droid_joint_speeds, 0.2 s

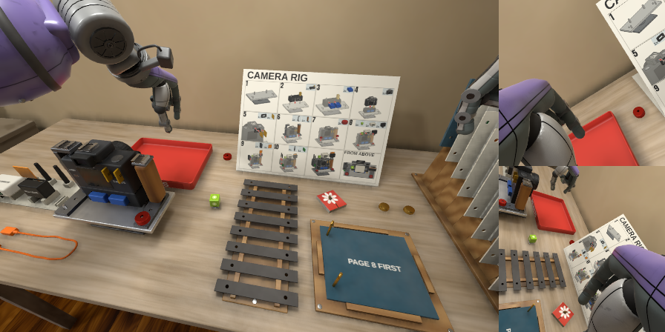R joints 154 83 -83 120 114 -85 4, 387 -272 320, 0 0 -100, 76 64 0, 22, tips 15 21 124, 15 72 125, 6 43 74, -10 40 66. L joints 135 46 -93 97 71 -70 50, 619 174 214, 4 1 -100, -100 8 -3, 24, tips 15 -20 124, 15 -73 125, 6 -44 74, -10 -40 66. Torso joints 370. Base. Head 0 40. Camera 189 0 439, 77 0 -64, 0 -100 0

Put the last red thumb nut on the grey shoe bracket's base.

[0.00, 0.01, 0.00, 0.00, 0.00, 0.00, 0.00, 0.77, 0.000, 0.000, 0.000, 0.000, 0.000, 0.000, 0.000, 0.000, 0.000, 0.000, 0.000, 0.000, -0.28, -0.69, -0.09, -0.72, -0.44, 0.01, 0.58, 0.73, 0.000, 0.000, 0.000, 0.000, 0.000, 0.000, 0.000, 0.000, 0.000, 0.000, 0.000, 0.000, 0.000, 0.000, 0.000, 0.00, 0.00, 0.00]
